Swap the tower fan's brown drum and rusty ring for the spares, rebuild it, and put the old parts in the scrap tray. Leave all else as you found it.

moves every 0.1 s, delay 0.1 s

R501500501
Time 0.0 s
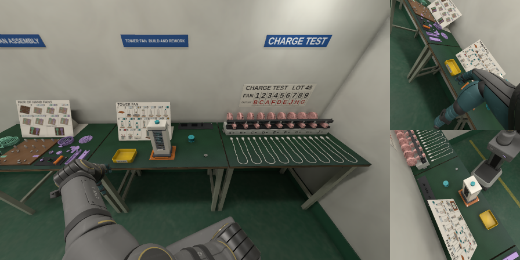C537 R407622327500600500464500593081t513490603i518589604m503590605e480572255

R501497501
R501490501e500491500
R501481501e500482500
R500472501e500475500
R500469501e500473501
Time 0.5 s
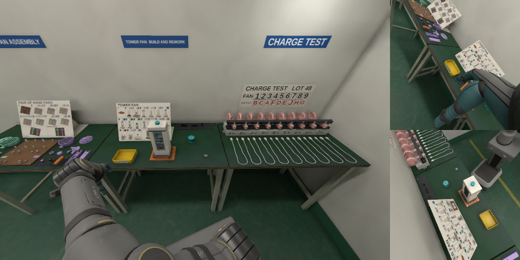C537 R407621328500600500464500593081t513490603i518589604m503590605e480570255

R500470501e500473501
R501472501e500473500
R501475501e500474499
R501480501e499476499
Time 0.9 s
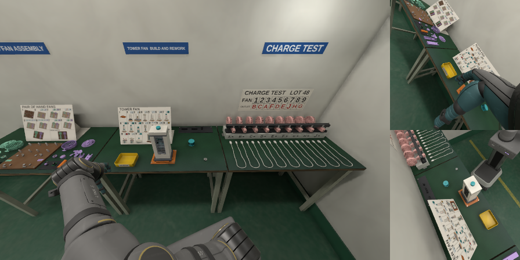C537 R407620328500600500464500593081t513490603i518589604m503590605e480570255

hold
hold
hold
hold
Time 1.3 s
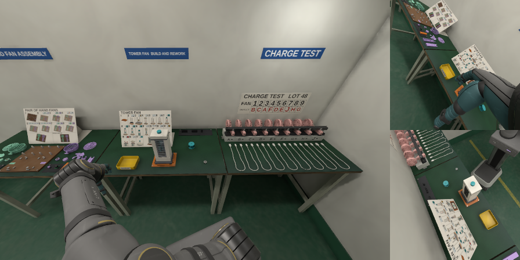C537 R407622328500600500464500593081t513490603i518589604m503590605e480572255

hold
hold
R502495502
R506488504500500502500
R512477508499500503500e509491499
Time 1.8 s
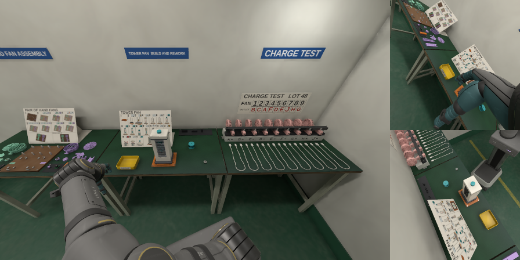C537 R408620328500600500464500593081t513490603i518589604m503590605e481571255

R519466512499499505500e513488499
R526456517498499507500e518485500
R534448521498499509500e524481502
R544444525496498511500e528478505
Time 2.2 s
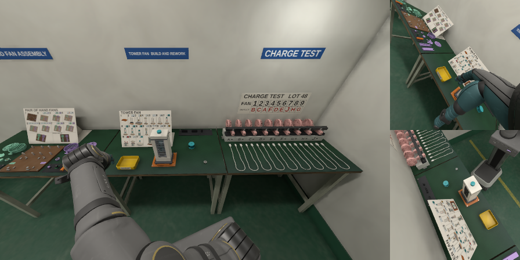C537 R414609332493600499463498593081t513490603i518589604m503590605e485568255

R554444529495498512500e533477508
R563448532493498514500e536477511
R570456535492497516500e539478515
R575467538490497518500e540479520
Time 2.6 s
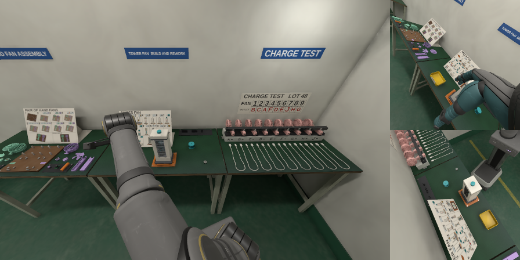C537 R435588343475597491461498592081t513490603i518589604m503590605e499558258

R579481539490497519500e541482524
R580495540490498519500e540485528
R579509539490498519500e538488531
R575521536490499519500e534491533
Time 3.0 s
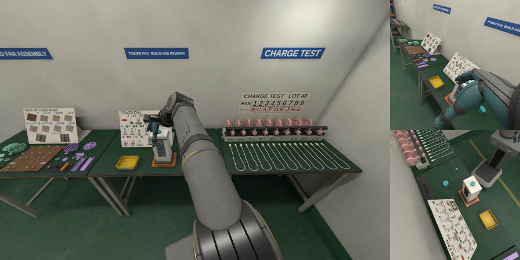C537 R458583354457588481458499591081t513490603i518589604m503590605e510553264

R570531532491500518500e530495534
R563538527493501516500e526498533
R556542523494503513500
R549543518495504511500
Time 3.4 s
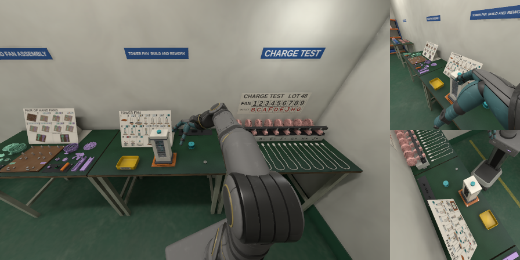C537 R483595365438573472458500591081t513490603i518589604m503590605e522551278

R542540513496504509500
R534535508497504507500
R526528505498503505500e506503516
R518521503498503503500
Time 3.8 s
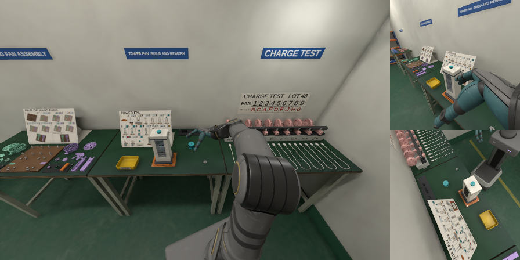C537 R496608369429565472463500593081t513490603i518589604m503590605e527552286

R510512502
hold
hold
hold
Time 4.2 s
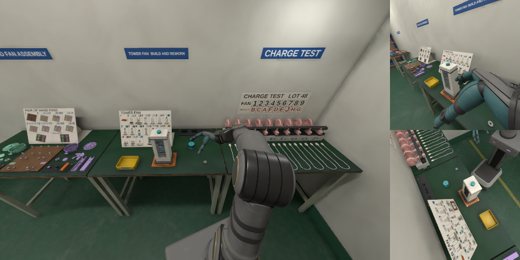C537 R498611369428564472464500593081t513490603i518589604m503590605e527553288

hold
R500500501
hold
hold
Ri501500500m501500500
Ri502500500
Rm502500500
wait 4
B501501499
B504505496
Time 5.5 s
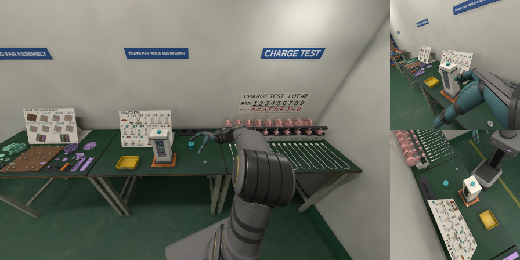C537 R498611369428564472464500593081t513490603i520589604m506590605e527553288

B510513491
B517521486
B524529480
B530535475
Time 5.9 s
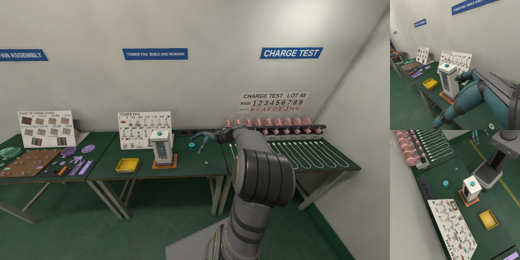C537 R498611369428564472464500593081t513490603i520589604m506590605e526553289

B535541471
B539546467
B542549464
B544551463
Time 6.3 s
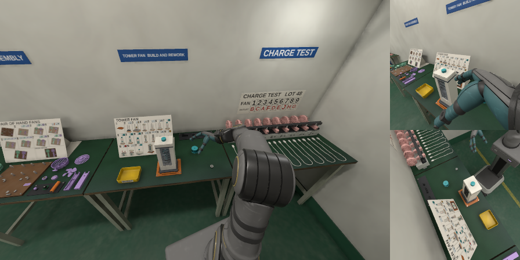C537 R498611369428564473464500593081t513490603i520589604m506590605e527553289

B545552462
B545552462
B543551464
B541548466
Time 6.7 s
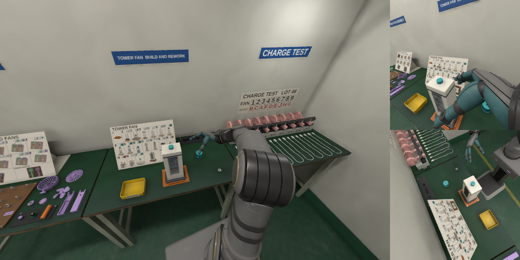C537 R498611369428564472464500593081t513490603i520589604m506590605e527553288

B537544469
B533538472
B527532477
B521525482
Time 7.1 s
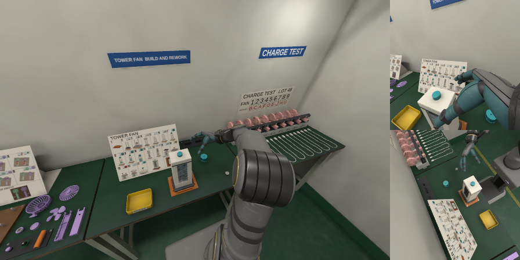C537 R499611369429564472464500593081t513490603i520589604m506590605e528553288

B515518487
B508510493
hold
hold
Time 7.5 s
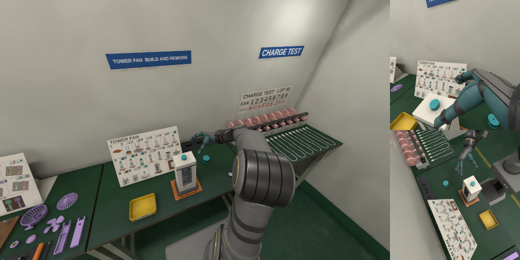C537 R499611369429564472464500593081t513490603i520589604m506590605e528553288

hold
hold
hold
hold
R497507500
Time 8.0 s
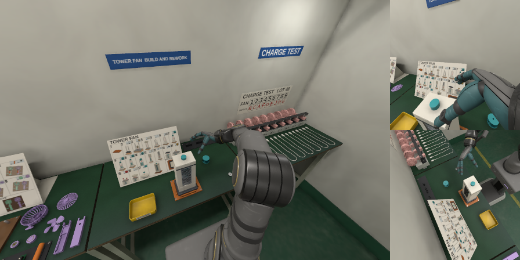C537 R498611369428564472464500593081t513490603i520589604m506590605e527553288

R493515499
R489523498500499500500
R487527497
R489525498500499500500
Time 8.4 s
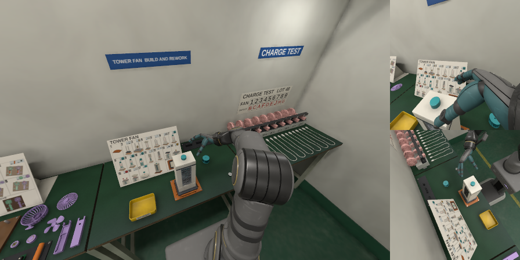C537 R496615369428564472464500593081t513490603i520589604m506590605e527553289

R492519499
R495511500
R497506500
hold
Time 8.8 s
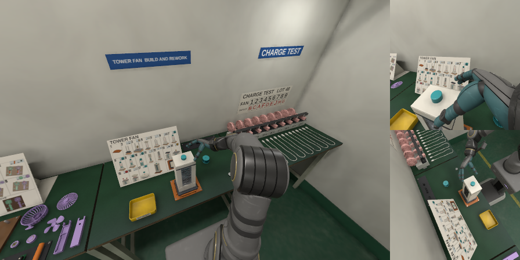C537 R493623368429564472463500593081t513490603i520589604m506590605e527554292

hold
hold
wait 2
R492506496
R484511493
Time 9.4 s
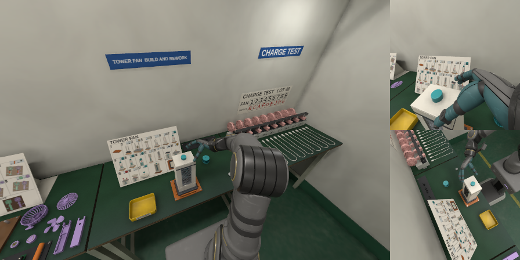C537 R492624368429564472463500593081t513490603i520589604m506590605e527554292

R480514492
R482513493500501500500
R486512494
R488511495
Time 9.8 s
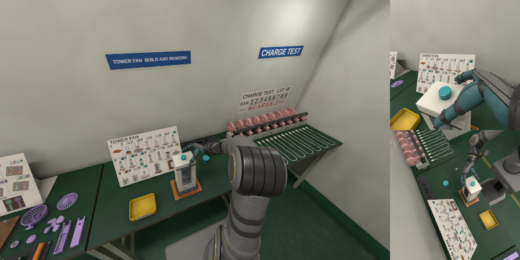C537 R486628365429564472464500593081t513490603i520589604m506590605e526554292

R492508497
hold
hold
R500500500
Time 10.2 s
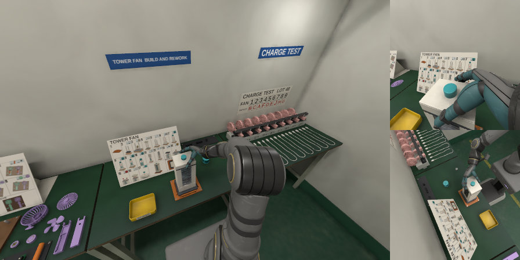C537 R484630364428564472464500593081t513490603i520589604m506590605e526554293

hold
Rt500502501i500495501m500497500
Rt500504501i500492501m500495500
Rt500505501m500495500
Rt500501500i500495500m500495500
Ri501500500m500495500
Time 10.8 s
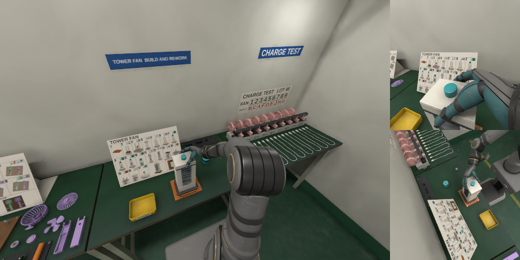C537 R484630364428564472464500593080t513490603i520582605m505584605e526554293

Rm500495500
Rm500495500
Rt500507502i499496500m500498500
Rt500518504i499490501m500493500
Rt500527503i499485501m500487499
Rt499527502i499485501m500485499
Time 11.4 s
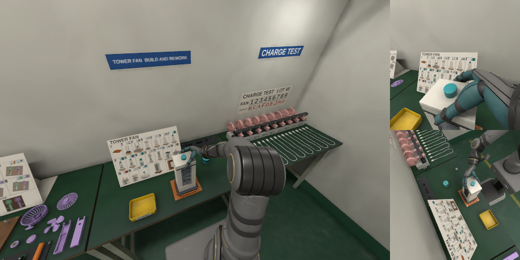C537 R484630364428564472464500593072t514496605i520580605m505581605e526554292

R500497501t498526501i499482500m500483498
R500494501
R500493501t498524501
R500493500
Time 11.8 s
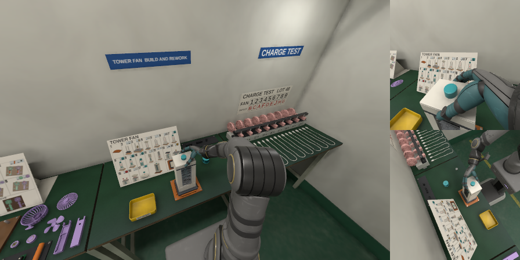C537 R484629364429564472464500593069t512498605i520579605m506580605e526553291

R500495501
R500496501
Rt502525502
hold
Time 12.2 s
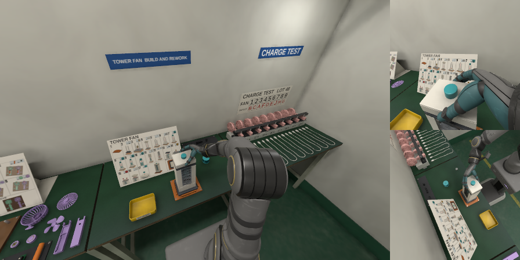C537 R484628364429564472464500593069t511498605i520579605m506580605e525553291

hold
hold
R500499500t503526502i499484501m499484499
hold
hold
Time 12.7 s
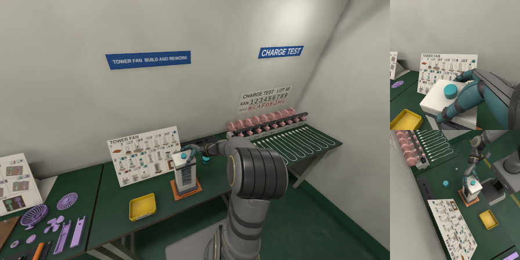C537 R484627364428564472464500593070t512496605i520579605m505580605e525553291

hold
R501490501
R502482500
R510480494
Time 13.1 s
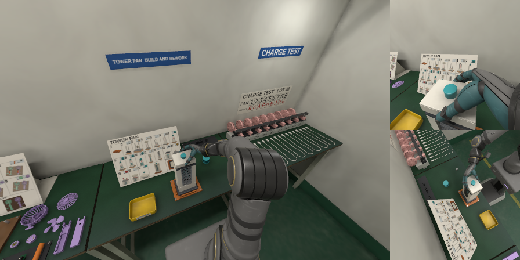C537 R484627364428564472464500593070t513497605i520579606m505579605e525553290

R520485486
R535492476499500500500
R546499469
R552513470
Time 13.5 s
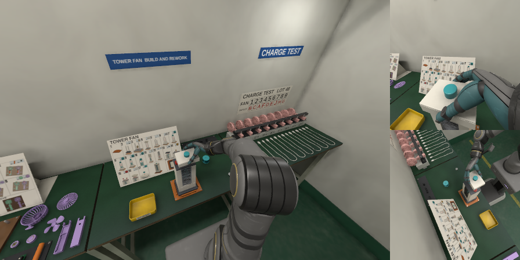C537 R492621358428564473464500593070t513497605i520579606m505579605e525551281

R552527475499499500500
R546543485498499500500
R539554493
R531562500
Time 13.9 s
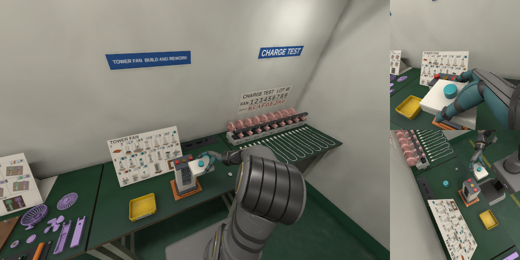C537 R507628351428564472464501593070t513497605i520579606m505579605e528552284

R525565505t501524502
R522566509
R520566512499500499500
R518565515
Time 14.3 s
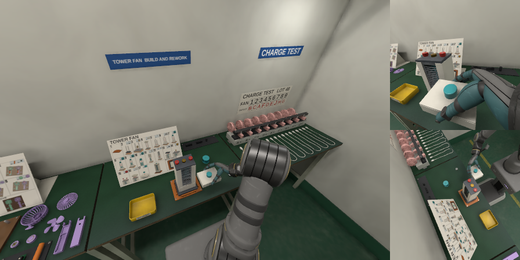C537 R518653352428563471463502593070t513496605i520579606m505579605e539563308

R516565518
R515562520
R514558519
R510547515
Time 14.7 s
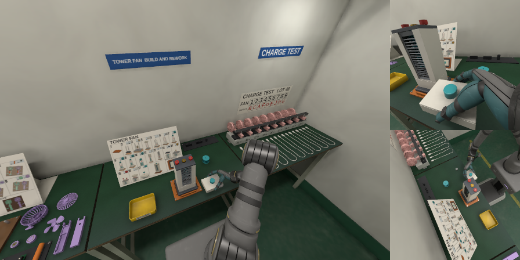C537 R523673357428563470463503593070t513496605i520579606m505579605e546576320

R506534511
R503524506
R502517503
R501511502
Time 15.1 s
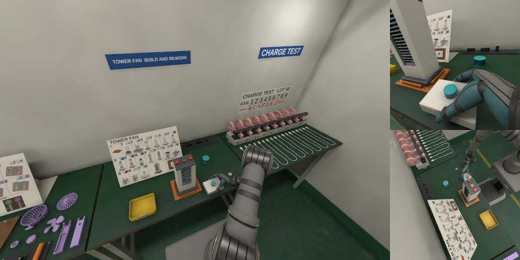C537 R526688361429563470463503593070t513496605i520579606m505579605e551589327

hold
hold
hold
R500501500499500500500t500512502i499492501m499492500
Rt499500500i499500500m499500500
